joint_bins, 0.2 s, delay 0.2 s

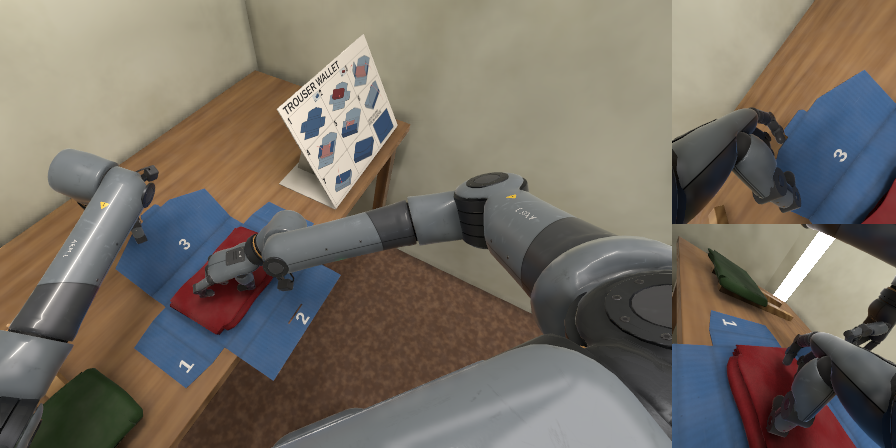R joints 50 33 -83 92 77 -17 -25, 480 105 32, 5 29 -96, 14 95 29, 29, tips 18 15 108, 27 78 109, 6 44 75, -13 40 66. L joints 32 28 -28 81 19 -87 52, 635 249 112, -26 -4 -97, -88 -41 25, 26, tips 17 -15 108, 26 -72 108, 6 -43 75, -13 -41 67. Torso joints 743. Base. Camera 117 -25 689, 56 -20 -81, -34 -94 0

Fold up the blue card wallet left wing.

128 127 128 127 129 128 128 84 128 128 128 128 128 128 128 128 128 128 128 128 135 124 126 101 128 151 126 73 128 128 128 128 126 129 128 128 128 128 128 128 128 128 128 128
